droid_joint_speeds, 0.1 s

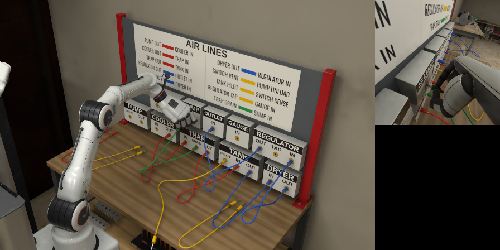R joints -17 35 68 -69 86 102, 800 57 212, 41 1 -91, 1 -100 0, 0, tips 26 50 154, 26 78 157, 9 64 89, -14 61 79, -31 60 72. Torso joints 439. Base. Camera -509 -989 1251, 66 53 -53, 62 -78 0

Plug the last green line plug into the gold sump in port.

[0.00, -0.01, 0.02, 0.00, -0.02, 0.02, 1.00, -0.004, 0.010, -0.002, 0.000, -0.016, -0.011, 0.000, 0.000, 0.000, 0.000, 0.000, 0.000, 0.000, 0.000, 0.000, 0.000, 0.000, 0.000, 0.00]
